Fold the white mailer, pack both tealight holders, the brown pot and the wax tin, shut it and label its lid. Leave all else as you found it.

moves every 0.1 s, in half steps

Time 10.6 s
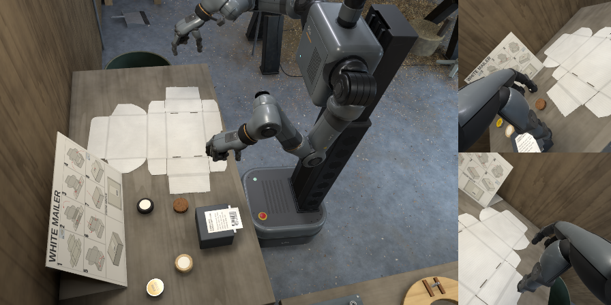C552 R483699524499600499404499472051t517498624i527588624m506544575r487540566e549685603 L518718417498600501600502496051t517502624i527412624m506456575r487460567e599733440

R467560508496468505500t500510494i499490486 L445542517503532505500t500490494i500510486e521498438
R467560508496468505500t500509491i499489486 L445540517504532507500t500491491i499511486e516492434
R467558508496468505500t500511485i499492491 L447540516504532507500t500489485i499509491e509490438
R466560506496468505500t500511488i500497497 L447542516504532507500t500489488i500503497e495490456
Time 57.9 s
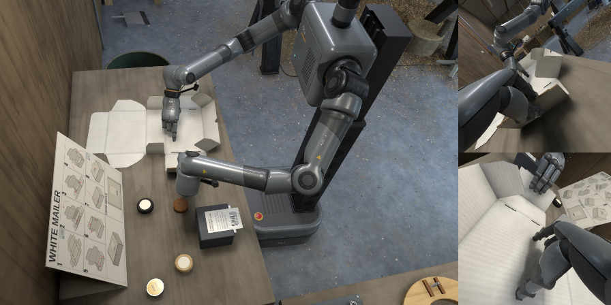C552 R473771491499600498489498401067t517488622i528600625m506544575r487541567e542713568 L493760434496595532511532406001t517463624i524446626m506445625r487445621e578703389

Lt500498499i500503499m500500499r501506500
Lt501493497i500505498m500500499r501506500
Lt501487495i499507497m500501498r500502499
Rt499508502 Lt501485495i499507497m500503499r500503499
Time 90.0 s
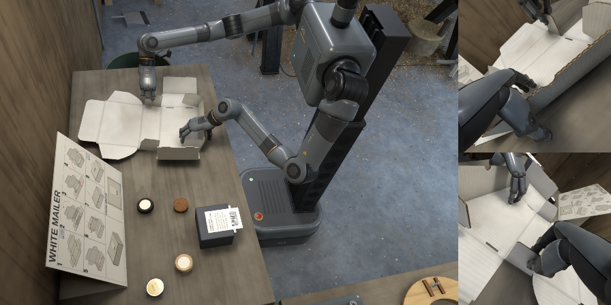C552 R447758521493600499511500401000t516536623i524550625m506545564r486543556e527696566 L497770480496600499600504499090t518505623i529399625m506397624r482398621e585725414

L503518501m500512502
L503518501500498488500t501499501
L502520499500500481500
L499518498501500471500t500499500
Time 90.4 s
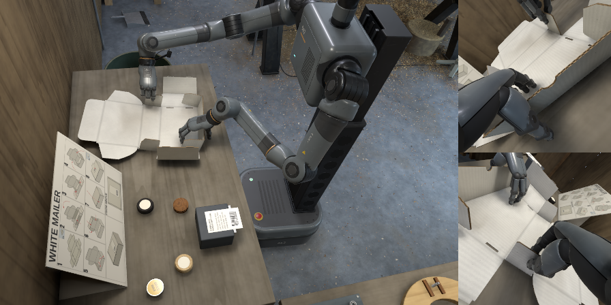C552 R447758521493600499511500401000t516536623i524550625m506545564r486543556e527696566 L496769480500600499600500499089t520505624i529399625m506398624r482398621e584725415

L499518498503500466500t499499500m500511502
L499516498502500461500
L501516497502500461500t498499500
L505520497501500471500m500509503
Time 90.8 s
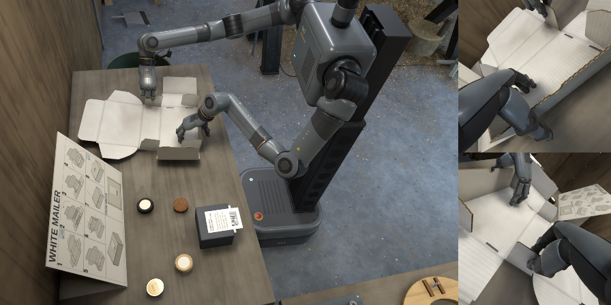C552 R447758521493600499511500401000t516536623i524550625m506545564r486543556e527696566 L495767480518598500598482500088t518504623i529399625m506401624r482398621e577723418

L509526499m500508503
L511528498501500486500t499499500
Lt499499500m500506503
hold
Lm500506503
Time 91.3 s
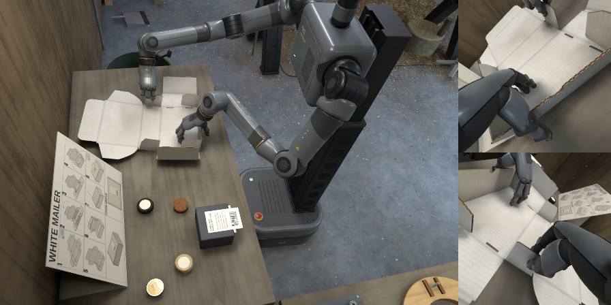C552 R447758521493600499511500401000t516536623i524550625m506545564r486543556e527696566 L494767480518598500598482500087t517504623i529399625m506401624r482398621e575723418

Lm500505503
L512528497m500504503
R498500501502502499500t503522491i498480490 L512532497m500504503
R498500504500508500500t503523490i498479489 L511538498m500504503
R501498506499508503500i498478489 Lm500503503
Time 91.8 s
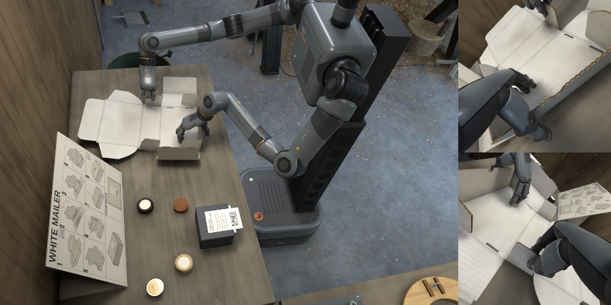C552 R447758521493600499508500400000t517537623i524550625m506545564r486543556e528697568 L494767480518598500598482500088t517504623i529399625m506401624r482398621e576723418

R509496506500504507500 L512538497
R516494507500500512500 Lm500502503
R521494508499500514500 L512538497m500501503
R527496510499500517500 Lm500500503
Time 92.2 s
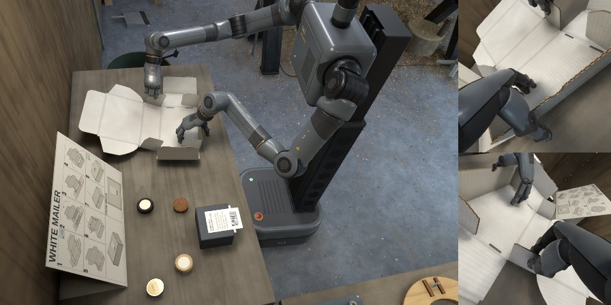C552 R451756522484599499506500400000t516538623i524551625m506545564r486543556e535702576 L494767480517598500598483500088t517504623i529399625m506401624r482398621e576723418

R530498507499498522500
R534500505497498523500 Lm500499503
R535504504498500524500 Lm500498503
R534506503498500524500 Lm500497503
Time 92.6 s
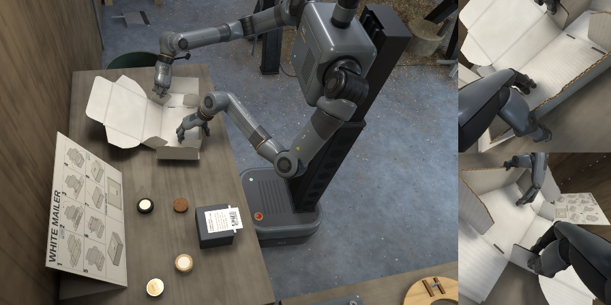C552 R457755524466594498506500400000t516538623i524551625m506545564r486543556e547708587 L495767480517598500598483499087t516504623i529399625m506402625r482398621e576723418

R534510503499498526500 Lm500496503
R526510501500498519500 Lm500495502
R513510499500500507500 Lt501499500m500493502
Lt502499501m500493502
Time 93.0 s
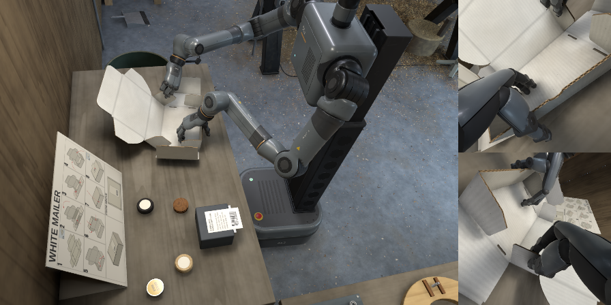C552 R462755524453588497506500400000t516538623i524551625m506545564r486543556e556711592 L495767480517598500598483499087t516504623i529399625m506403625r482398621e576723418

Lm500492502
Lm500491501
Lm500490501
Lm500489501
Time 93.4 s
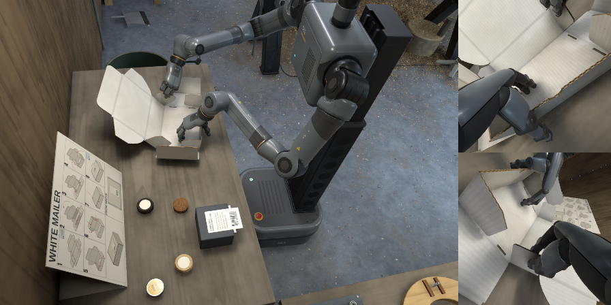C552 R462755524453588497506500400000t516538623i524551625m506545564r486543556e556711592 L495767480517598500598483499088t517505623i529399625m506402625r482398621e576723418

R500510500501502497500t504521492i498476488
R504514502501508497500 Lm500489500
R511520503501508502500 Lm500488500
R518522503501504509500 Lm500487500
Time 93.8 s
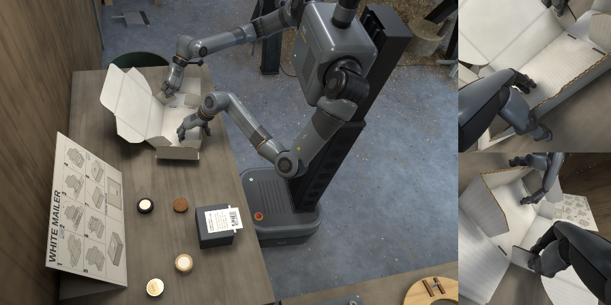C552 R464756524450586499502499400000t515537623i524551625m506545564r486543556e559712593 L495767480518598501598482499088t517505624i529399625m506401625r482398621e576723418

R523526503501500513500
R523528503501500518500 Lm500487500
R524530502501500521500
R522530501501500521500
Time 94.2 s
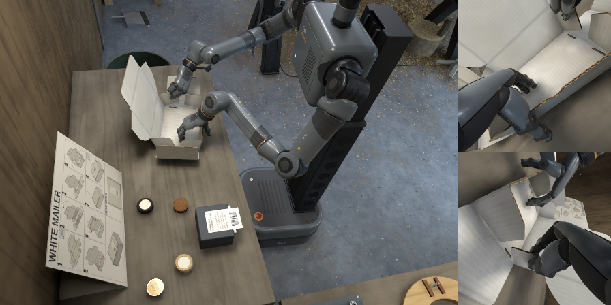C552 R469758525436577498501499400000t515538623i524551625m506545564r486543556e569716595 L496767480518598500598482499089t517505624i529399625m506400624r482398621e576723418

R519530500502500522500 Lm500487500
R517530501502500522500 Lm500487500
R515528502501500521500 Lm500486500
R513526502501500518500
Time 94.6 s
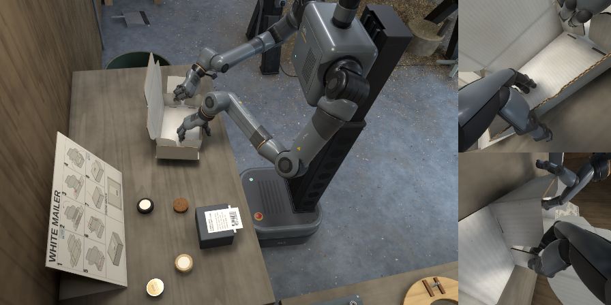C552 R473760525423564498501499400000t515538623i524551625m506545564r486543556e580719595 L496767480518598500598482499089t517505624i529399625m506400624r482398621e576723418

R507522500503500512500
R502518499 Lm500485500
Rt506522491
hold
